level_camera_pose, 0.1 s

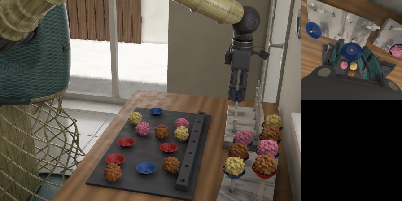R 281 451 1108, -1 100 1, -23 1 -97, 53. Base. Camera 627, 0 40 92, 100 0 0
R570613527499600501477501403053 B500500500

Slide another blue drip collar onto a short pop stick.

R574614526500600501477501403049
